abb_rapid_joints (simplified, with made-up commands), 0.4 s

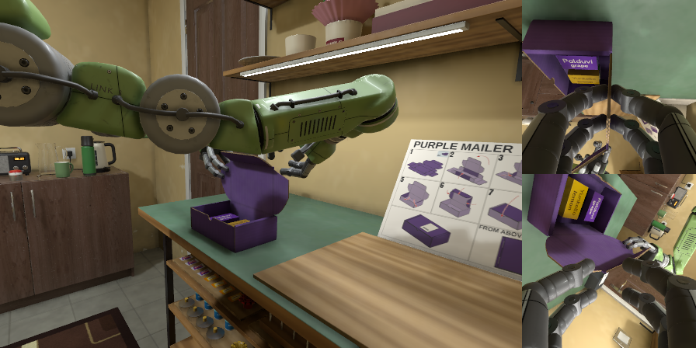R joints 21 17 49 35 120 -141 -61, 592 -161 1062, 7 89 -45, -46 43 78, 28, tips 19 -22 146, 18 22 147, -18 22 147, -18 -22 147. L joints 11 25 39 36 95 -133 -130, 619 126 996, 0 -70 -71, 100 1 -1, 0, tips 19 6 145, 18 -6 146, -18 -6 146, -18 6 146. Torso joints 753. Base. Camera 115 -653 1136, 63 76 -16, 77 -64 1
T_ROB_R: MoveAbsJ [20.9,17.1,49.5,35.2,120.3,-141.1,-61.4], v10, fine, tool0;
T_ROB_R: g_MoveTo 27.6;
T_ROB_R: Set_thumb [18.6,-21.7,146.4];
T_ROB_R: Set_index [18.4,21.9,146.6];
T_ROB_R: Set_middle [-18.4,21.9,146.7];
T_ROB_R: Set_ring [-18.4,-21.8,146.7];
T_ROB_L: MoveAbsJ [11.1,25.2,39.4,36.4,95.1,-133.4,-130.3], v10, fine, tool0;
T_ROB_L: g_MoveTo 0.0;
T_ROB_L: Set_thumb [18.7,6.1,145.0];
T_ROB_L: Set_index [18.4,-5.9,145.5];
T_ROB_L: Set_middle [-18.4,-6.3,146.1];
T_ROB_L: Set_ring [-18.4,5.7,145.8];
Set_torso [753.1];
Set_base [0.0,0.0,0.0];

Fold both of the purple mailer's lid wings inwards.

T_ROB_R: MoveAbsJ [19.6,23.2,43.7,35.5,119.5,-145.5,-75.1], v80, fine, tool0;
T_ROB_R: g_MoveTo 27.9;
T_ROB_R: Set_thumb [18.7,-21.9,146.3];
T_ROB_R: Set_middle [-18.4,21.5,146.7];
T_ROB_R: Set_ring [-18.4,-21.4,146.7];
T_ROB_L: MoveAbsJ [11.1,25.2,39.4,36.4,95.0,-133.4,-130.3], v10, fine, tool0;
T_ROB_L: Set_thumb [19.3,-20.8,127.0];
T_ROB_L: Set_index [17.4,33.2,115.5];
T_ROB_L: Set_middle [-19.4,35.7,112.1];
T_ROB_L: Set_ring [-19.4,-33.5,115.8];
Set_base [-0.1,0.0,0.0];
